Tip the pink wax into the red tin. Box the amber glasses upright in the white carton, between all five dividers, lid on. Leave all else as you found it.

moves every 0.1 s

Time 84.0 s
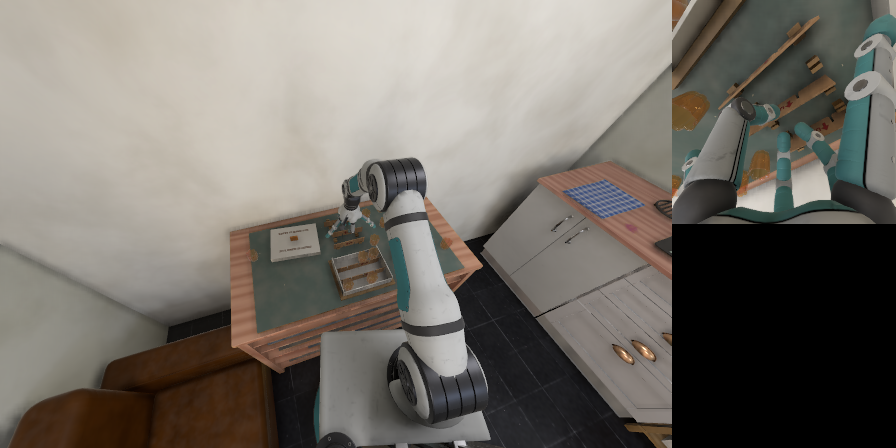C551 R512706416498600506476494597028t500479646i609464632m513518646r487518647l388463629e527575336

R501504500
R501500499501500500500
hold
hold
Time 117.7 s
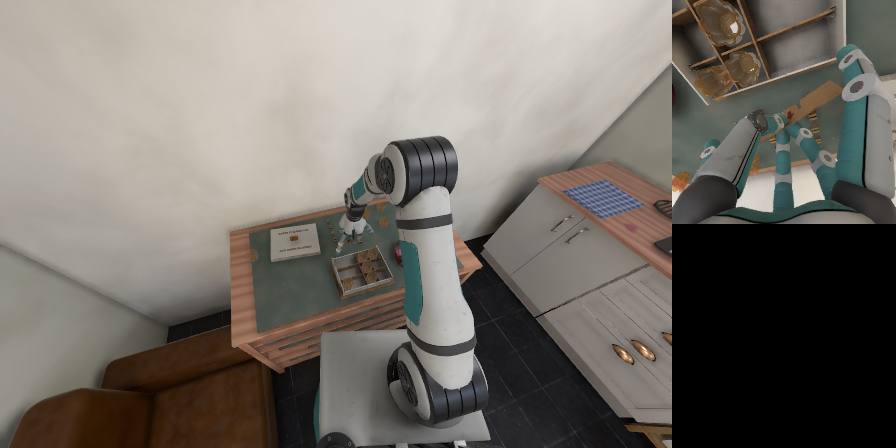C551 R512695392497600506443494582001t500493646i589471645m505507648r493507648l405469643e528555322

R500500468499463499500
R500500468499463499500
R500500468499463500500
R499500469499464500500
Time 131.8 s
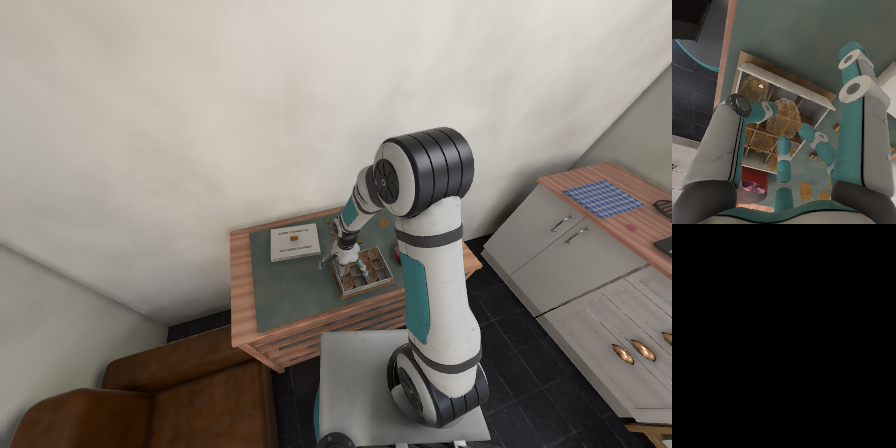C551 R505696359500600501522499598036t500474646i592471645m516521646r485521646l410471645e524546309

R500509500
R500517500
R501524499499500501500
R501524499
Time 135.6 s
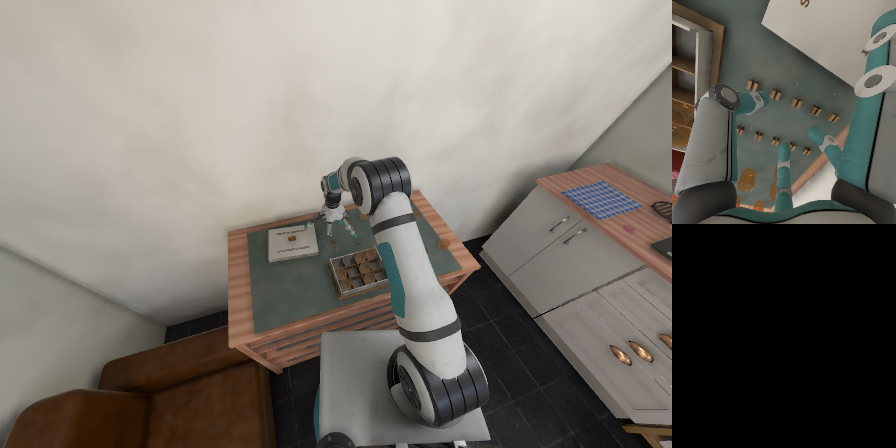C551 R494699410500600500524500597066t500459646i612464630m524534647r476533646l390464631e520572333

B513455501
B515448501
B516443500
B516440500
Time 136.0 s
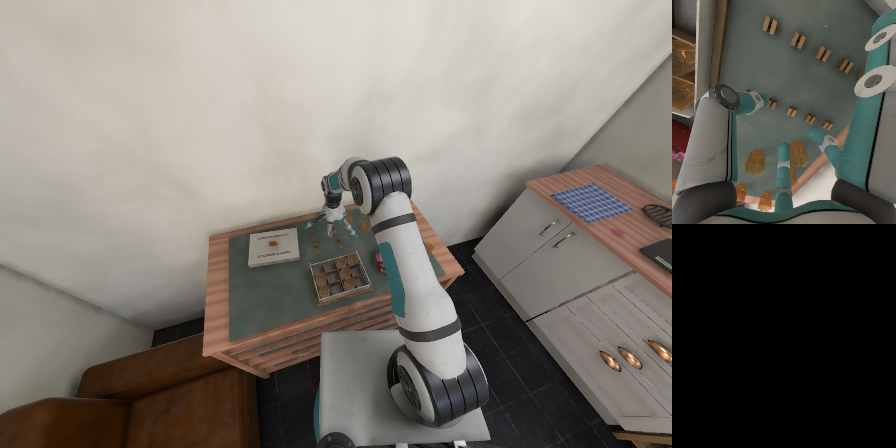C551 R494699409499600500524500597066t500459646i612464630m524534647r476533646l389464631e519573333

B516440501
B516443501
B515448500
B513455500
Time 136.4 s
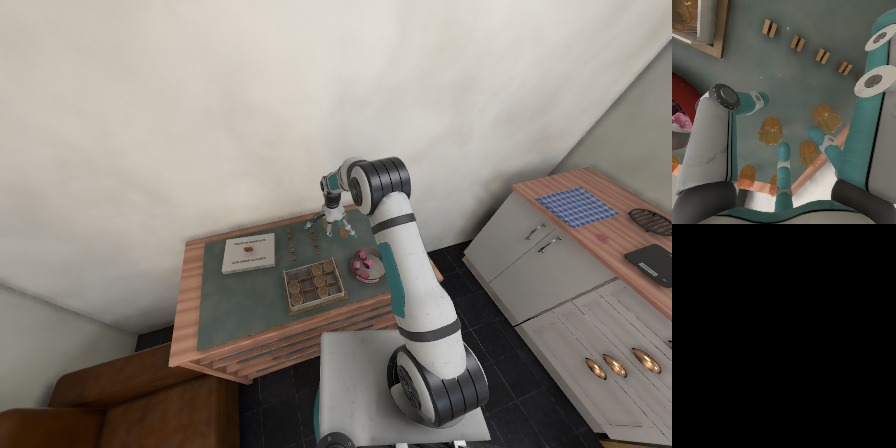C551 R492699409499600500524500597066t500459646i612464630m524534647r476533646l389464631e520573334

B510464500
B507475500
B503487500
hold
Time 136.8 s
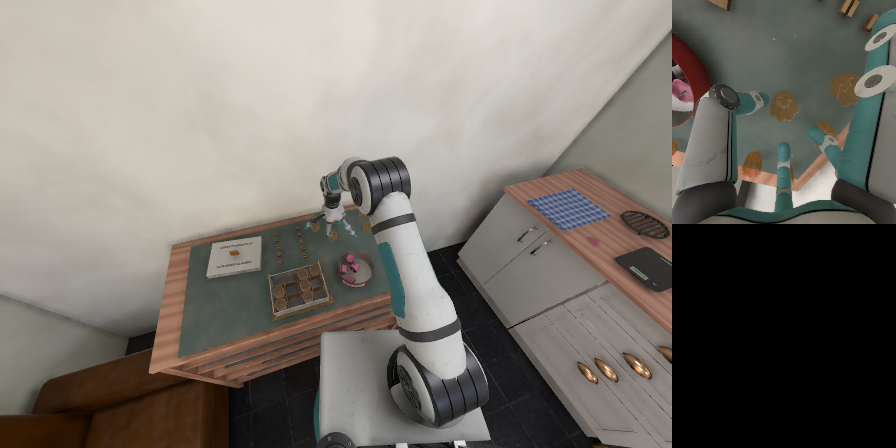C551 R492699409499600500524500597066t500459646i612464630m524534647r476533646l389464631e517573332

hold
hold
hold
hold
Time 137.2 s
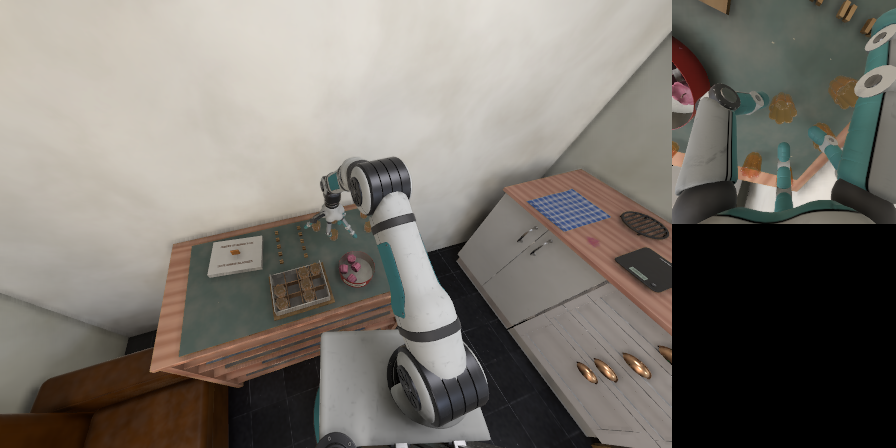C551 R493699409500600500524500597066t500459646i612464630m524534647r476533646l389464631e519573333

hold
hold
hold
R502503499
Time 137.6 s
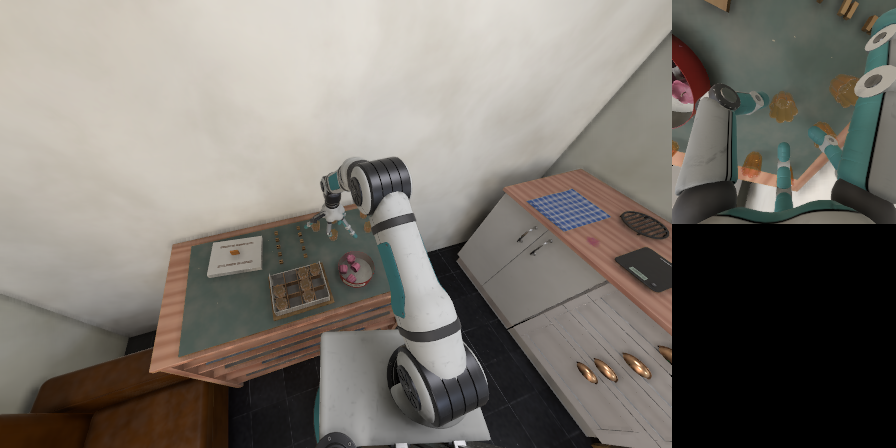C551 R493699409500600500524500597066t500459646i612464630m524534647r476533646l389464631e518573333

R503507500
R504508501500501500500
R504507500
hold
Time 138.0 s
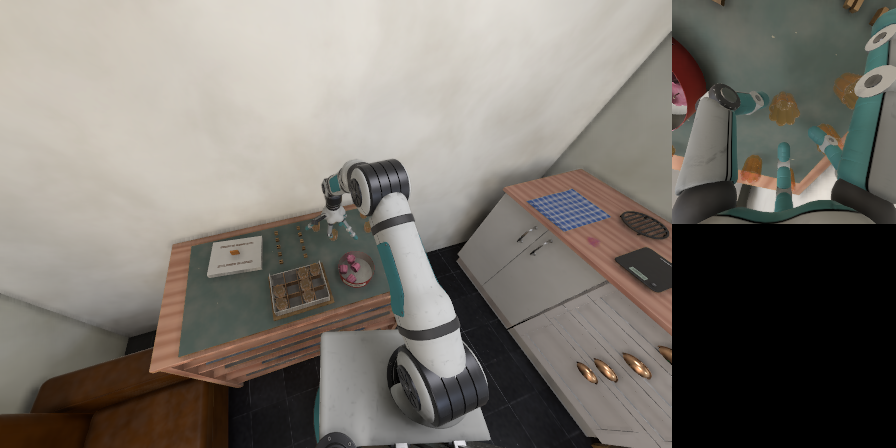C551 R494702410500600500524500597066t500459646i612464630m524534647r476533646l389464631e518575334

R501500499
hold
hold
R500504498t500501501m499498500r500500501l498500498
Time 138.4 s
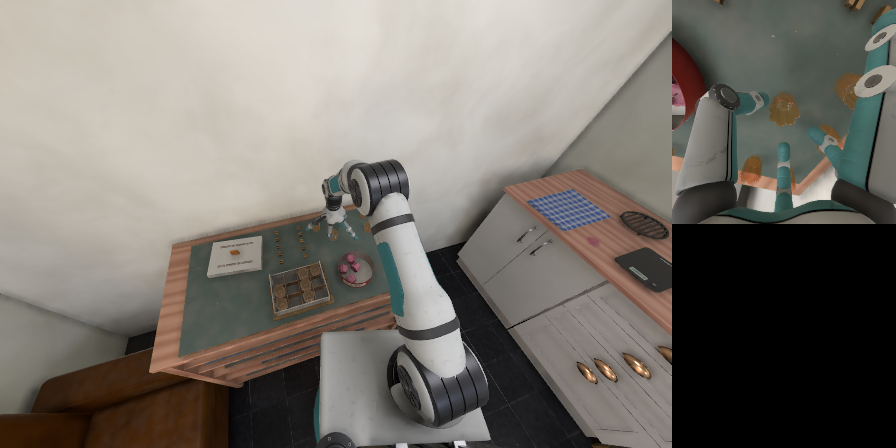C551 R494703410500600500525500597066t500459646i612464630m524534647r476533646l389464631e518575334

R499509498t500504501m497495500r502497501
R500511498500500499500t500508500m495492499r505494500
R501510499t500510500m494491500r506491500
R501507499t500511500m493490500r507490500
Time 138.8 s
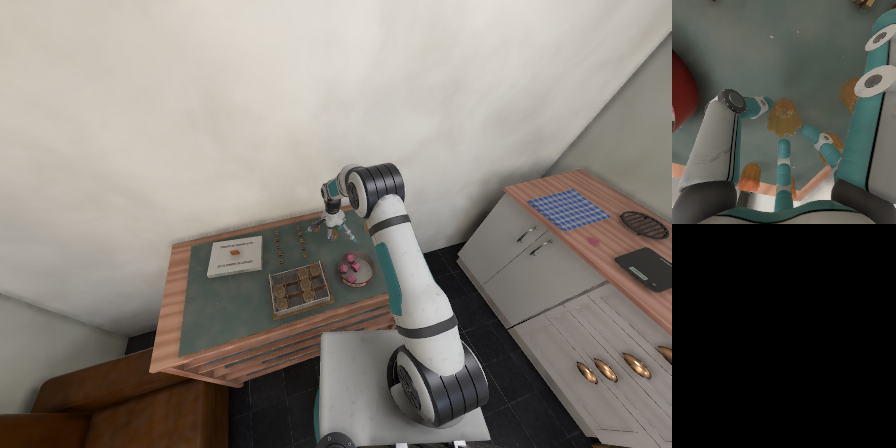C551 R494708409501600500525500597052t500466647i612464630m520527647r479528647l390465632e517578336

R501504499t500511500m493491500r507490500
R501502499t500503499m498498499r502498499
Rt500506497i497501502m496495497r504495497l499499499
Rt500512493i494502505m494491494r507492494l502500501
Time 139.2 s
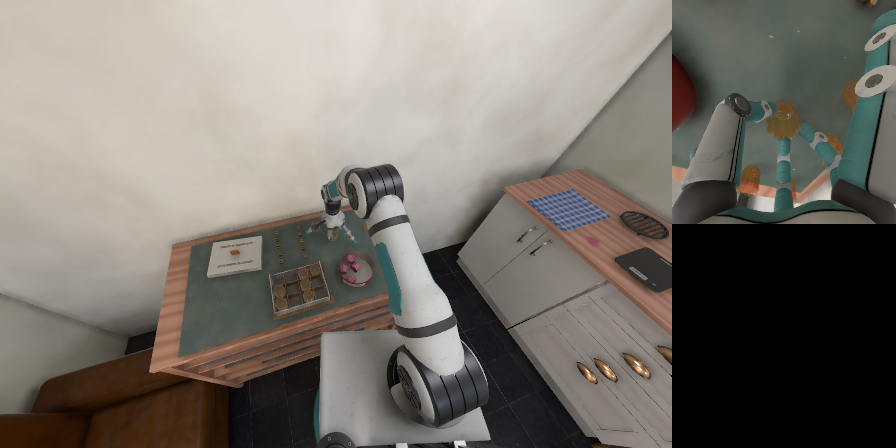C551 R494709409501600500525500597038t500473646i611464631m515522646r483522646l391465632e517579336

R501500499t500515492i494502505m492488493r508489493l505501504
Rt500514493i494502505r508490494l506502505
R501497499t500514493i494502505l505502504
R501492499i494502504r508490495l503501502
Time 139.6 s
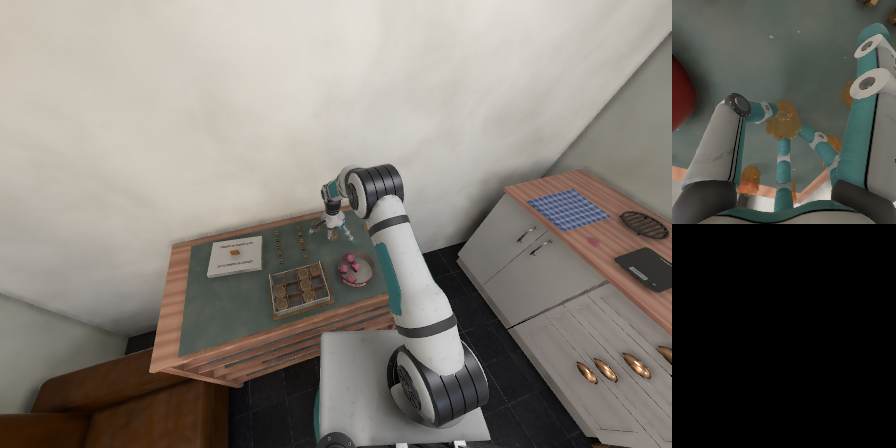C551 R494709409501600500524500597036t500474645i605466636m515521646r484522645l398467638e517579336

R501484499i494502504
R501471499i493502504l501500500
R499462496i493502504
R488465484i493502504
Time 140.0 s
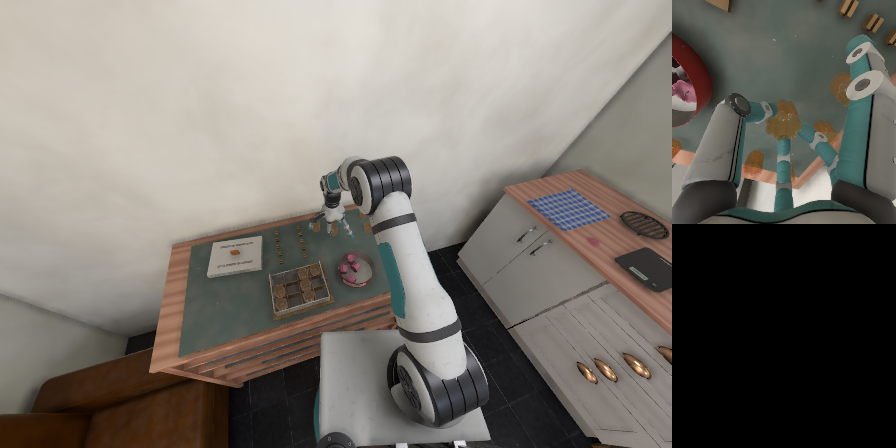C551 R492696408500600500525500597036t500474645i596469641m515521646r484522646l404469643e518572332

R475475472i494502503
R467486465i495502503l496499497
R465494462
R464498461500499501500
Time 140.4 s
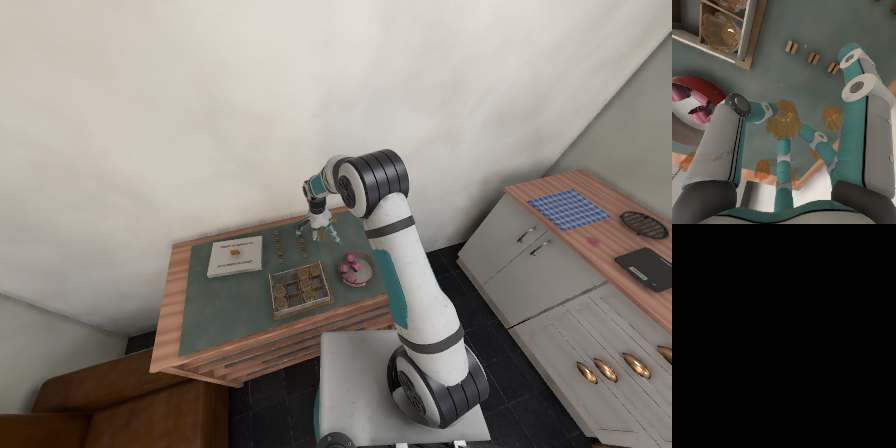C551 R478691393501600500524499597036t500474645i591471644m515521646r484522646l405469643e513563324

R465499461
R465499461
R464499461
R464499461
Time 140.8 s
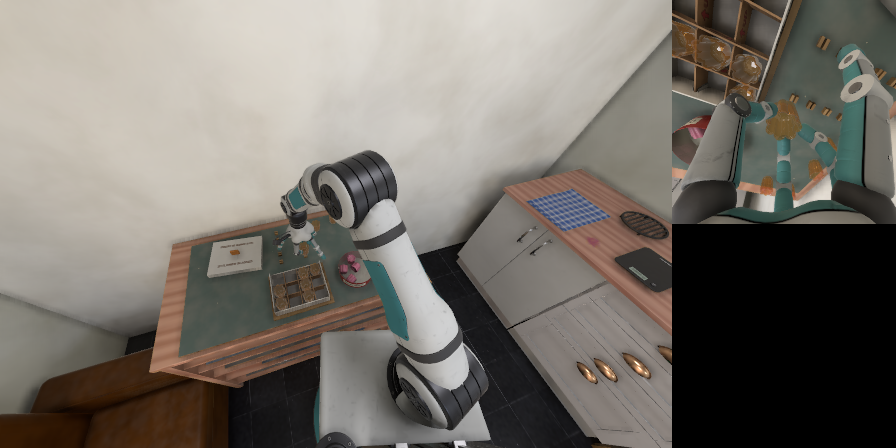C551 R463691378500600501524499597036t500474645i590471645m515521646r484522646l405469643e505559316

R465499461
R465498461499499500500
R465499462
R468502464
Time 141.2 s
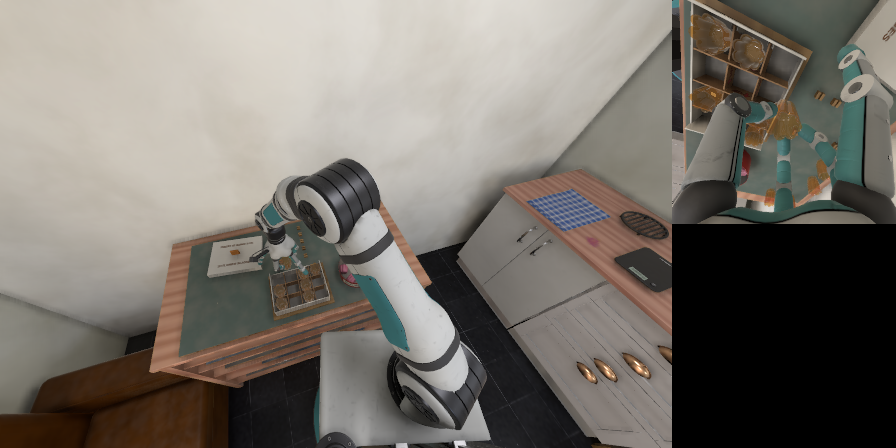C551 R447691362501600500523500597036t500474645i590471645m515521646r484522646l405469643e497558308

R472505469
R482508480
R492509490
R498505496
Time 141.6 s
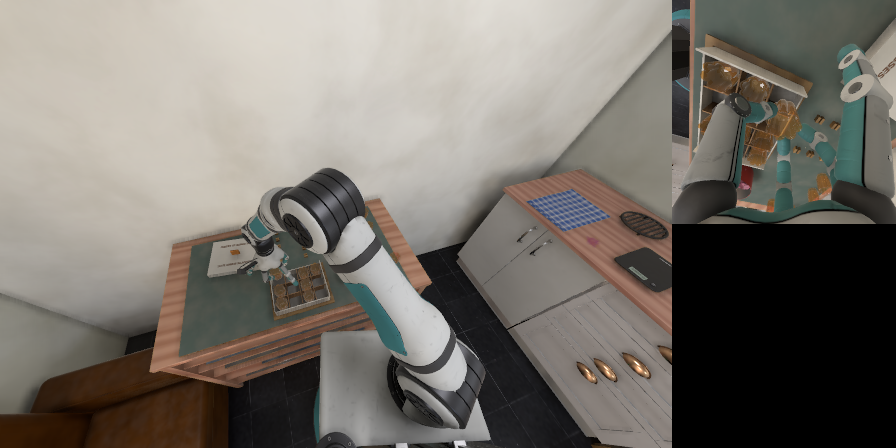C551 R438696352501600500523500597036t500474645i590471645m515521646r484522646l405469643e492560305

hold
R501499499
hold
R501500499
R501506499
